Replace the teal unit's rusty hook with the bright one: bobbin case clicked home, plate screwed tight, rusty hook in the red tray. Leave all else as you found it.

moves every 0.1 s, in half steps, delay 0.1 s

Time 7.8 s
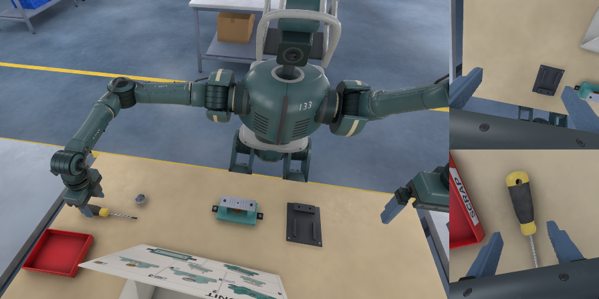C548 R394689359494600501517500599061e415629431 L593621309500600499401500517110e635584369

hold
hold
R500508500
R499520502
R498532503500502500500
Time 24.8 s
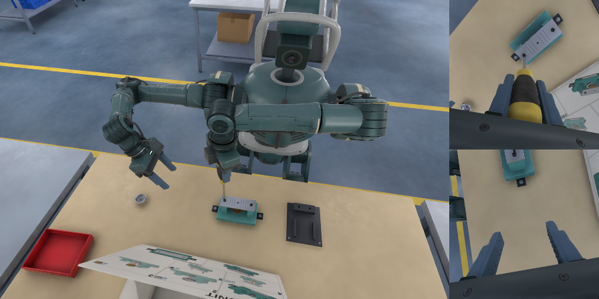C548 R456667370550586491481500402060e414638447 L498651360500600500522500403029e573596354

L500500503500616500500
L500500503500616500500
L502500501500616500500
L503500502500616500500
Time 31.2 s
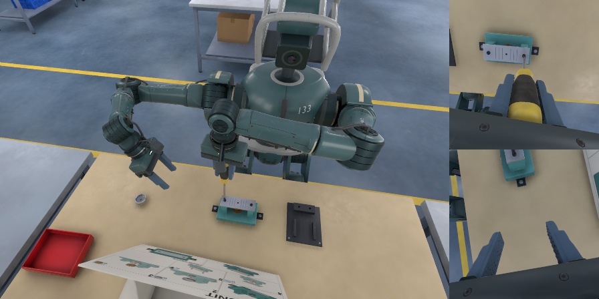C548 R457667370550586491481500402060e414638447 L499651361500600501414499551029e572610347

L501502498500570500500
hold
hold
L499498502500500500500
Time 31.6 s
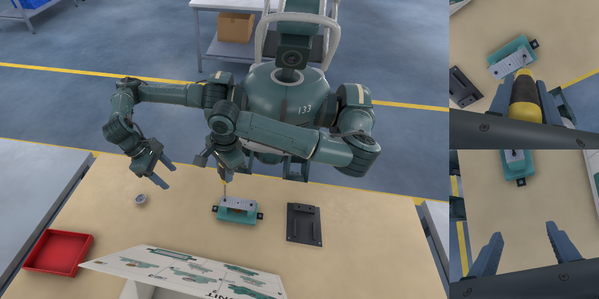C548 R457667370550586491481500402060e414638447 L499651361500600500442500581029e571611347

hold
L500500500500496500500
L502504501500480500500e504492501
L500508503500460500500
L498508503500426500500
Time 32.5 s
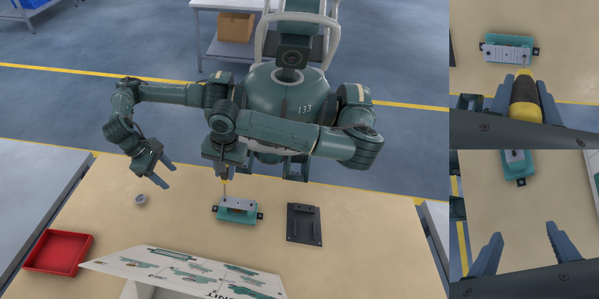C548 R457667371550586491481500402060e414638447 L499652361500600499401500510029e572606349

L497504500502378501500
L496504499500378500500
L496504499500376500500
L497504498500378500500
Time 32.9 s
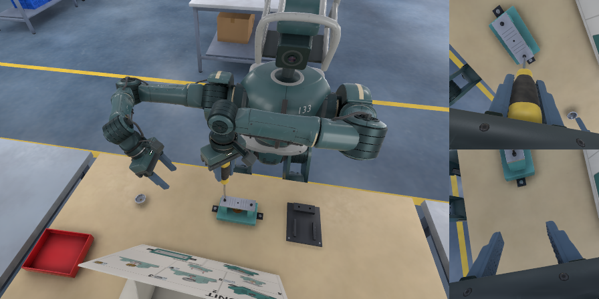C548 R457667371550586491481500402060e414639447 L499652361500600500430500428029e572600352

L498504499500378500500
L498504499500378500500e503468520
L498504499500378500500
L498504499500376500500
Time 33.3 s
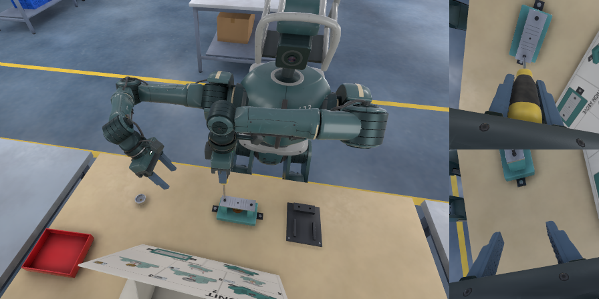C548 R457667370550586491481500402060e414638447 L498652361500600500512500401029e573594356

L500504500500378500500
L500504500500380500500
L500504500500380500500e498466533
L500504500500378500500
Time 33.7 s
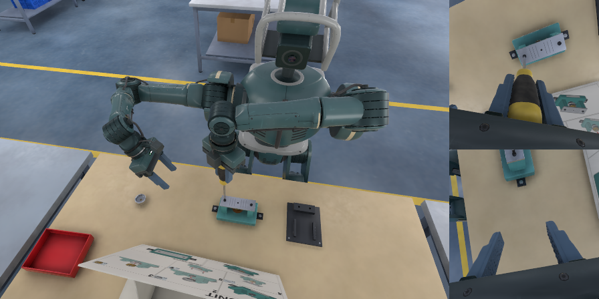C548 R457667371550586491481500402060e414638447 L499652360500600500585500447029e573587361

L502504501498378499500
L502504501498378499500
L500504503500378500500
L500504503500378500500
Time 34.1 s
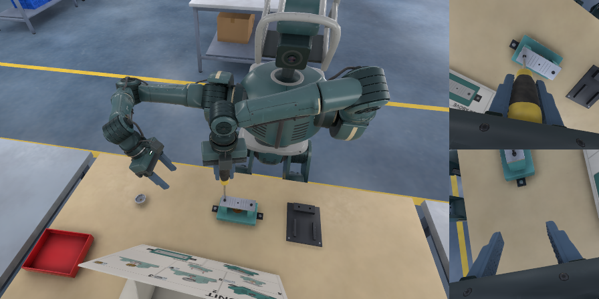C548 R457667371550586491481500402060e414639447 L499652360500600500594500533029e572581369

L500502503500394500500
L499496502501474498500
L499490502501562498500
L498490499502606501500
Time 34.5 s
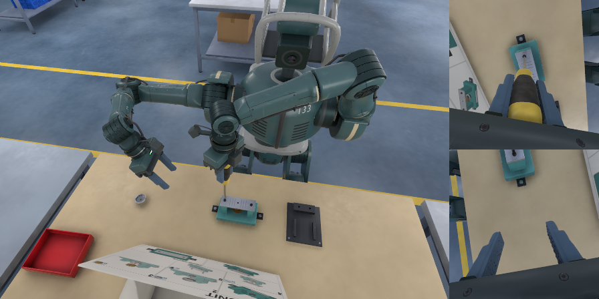C548 R456667371550586491481500402060e414639447 L499651361500600499572500569029e571580372

L500496497502614501500e510522463
L498500499502614501500
L497500500502614501500
L497500500499614502500
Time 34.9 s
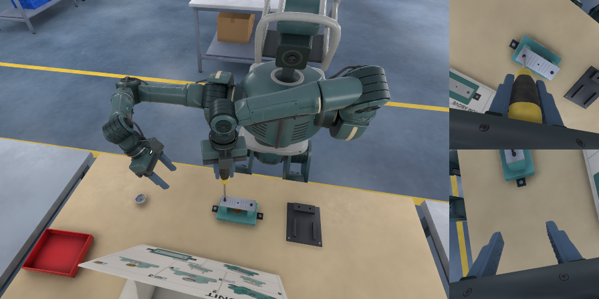C548 R456667371550586491481500402060e414638447 L499650361500600500600500493029e573585363

L498498499499616502500
L499498502500614500500
L497500500502616501500e499526477
L499500502502616501500
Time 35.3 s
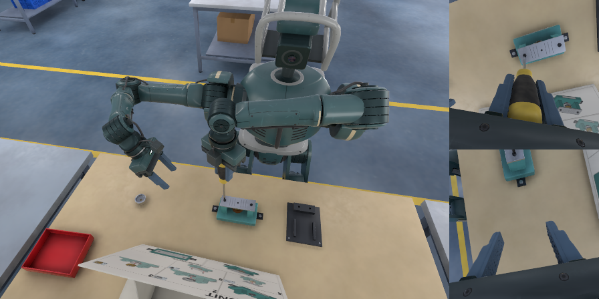C548 R457667371550586491481500402060e414638447 L498650361500600500569500428029e573590359

L500500503500614500500
L500500503500616500500
L500500503500616500500
L500500503502614501500
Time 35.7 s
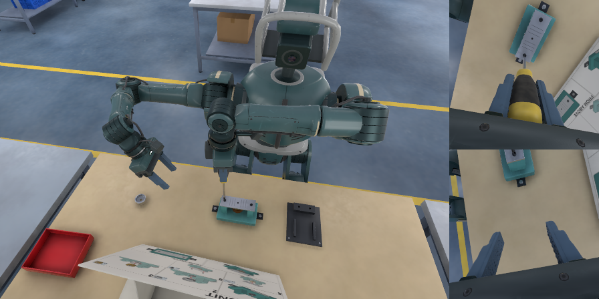C548 R456667370550586491481500402060e414638447 L498650361500600500480500402029e573598353

L500500503502614501500
L502500501500616500500e498522489
L502500501500616500500
L502500501500614500500
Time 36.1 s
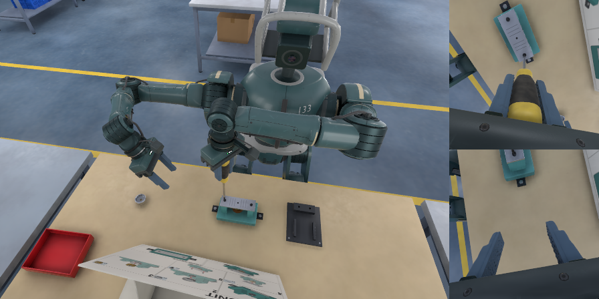C548 R457667370550586491481500402060e414638447 L499650361500600500413500450029e572603350

L503500500500614500500
L503502500500616500500
L502502501502616501500
L502502501502616501500e498518493
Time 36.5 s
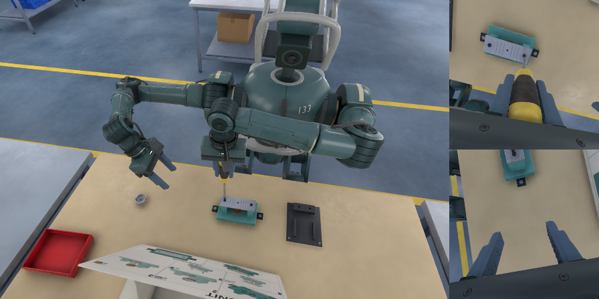C548 R457667370550586491481500402060e414638447 L499651362500600500405500532029e572609348

L501502498500608500500e501506498
L501500498500568500500
L501500498500524500500
hold
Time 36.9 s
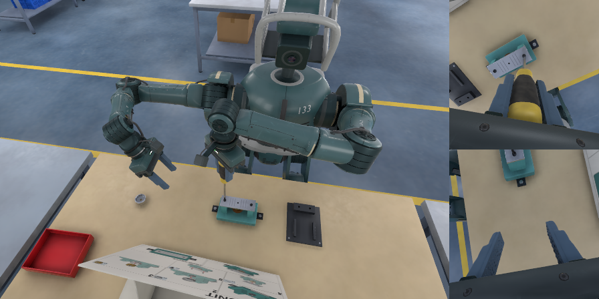C548 R457667371550586491481500402060e414639447 L499651361500600500441500581029e572610347

L500500500
L500500500500496500500
L500506500500480500500
L498512499500458500500
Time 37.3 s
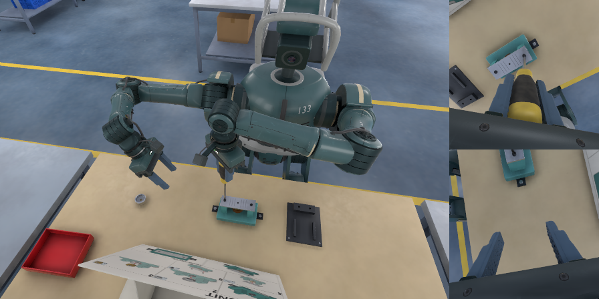C548 R456667370550586491481500402060e414639447 L499651361500600500440500580029e572610347

L497510500500426500500
L497506500500396500500e504476508
L497506500500380500500
L497506500500378500500
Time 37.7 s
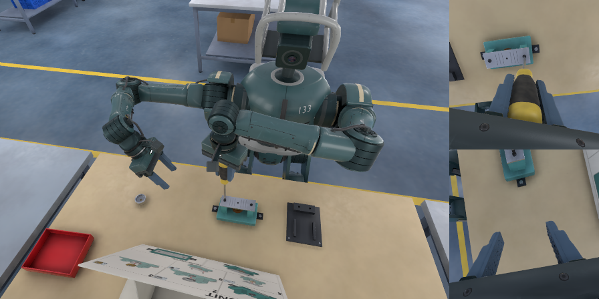C548 R457667371550586491481500402060e414638447 L499652361500600500405500531029e572606349

L497506500500378500500
L496506499500378500500
L496506499500376500500
L496506499498378499500e501470518
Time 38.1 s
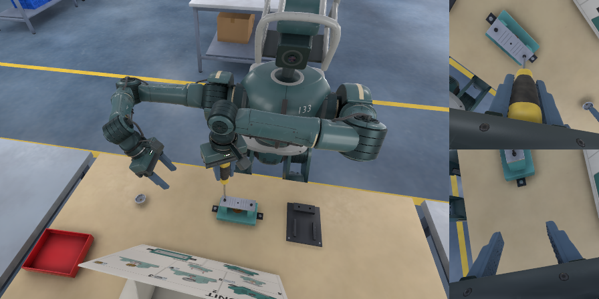C548 R457667371550586491481500402060e414638447 L499652361500600500416500446029e573601351

L496506499497378500500
L497506498499376502500
L498506496499376502500
L500506497499376502500
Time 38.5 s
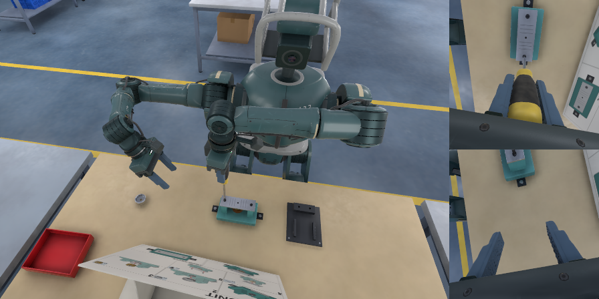C548 R457667371550586491481500402060e414638447 L498652361500600500490500400029e573595355

L498506499498378499500e500466527
L498506499498378499500
L498506499498378499500
L501506498499378502500
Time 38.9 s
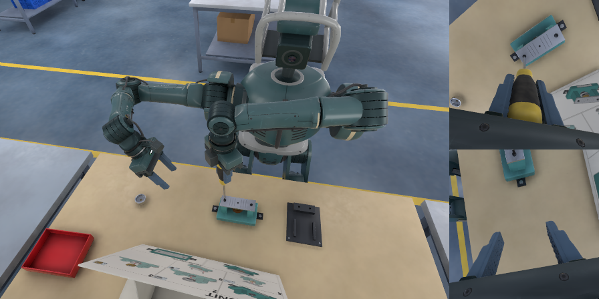C548 R457667371550586491481500402060e414638447 L498652361500600500571500430029e572588361

L501506498499378502500
L500506500498376499500e492466541
L500506500498378499500
L502506501498378499500
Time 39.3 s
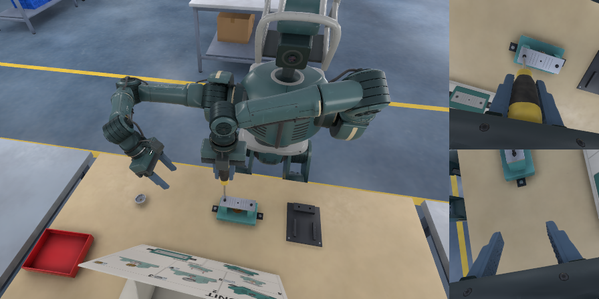C548 R457667370550586491481500402060e414638447 L499652360500600500599500512029e572581369

L502506501500378500500
L500504503498392499500e493486527
L499498502498474499500
L498492499500562500500
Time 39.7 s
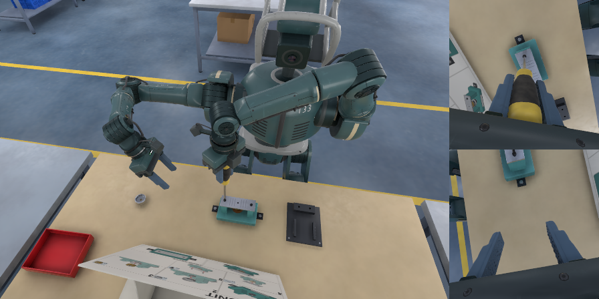C548 R457667371550586491481500402060e414638447 L499651360500600500565500576029e570578374

L500492497502606501500
L498494499502616501500
L497498500500614500500
L497500500502614501500
